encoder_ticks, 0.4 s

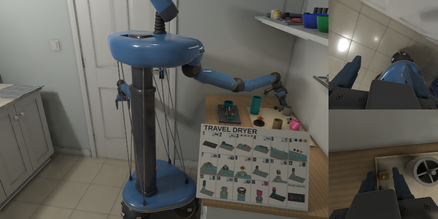R joints 21 60 39 -11 -76 26, 758 -518 869, 30 -32 -90, -73 -69 0, 40. L joints 90 0 110 0 -110 -37, 80 564 690, 0 0 -100, 80 -60 0, 94. Torso joints 538. Base. Camera -923 -1092 1547, 61 67 -42, 74 -67 0
2284,2735,2490,1919,1185,2348,40,3072,2048,3299,2048,797,1625,94,538,0,0,2048

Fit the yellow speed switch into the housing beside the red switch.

2284,2736,2459,1917,1216,2355,40,3072,2048,3299,2048,797,1625,94,538,0,0,2048
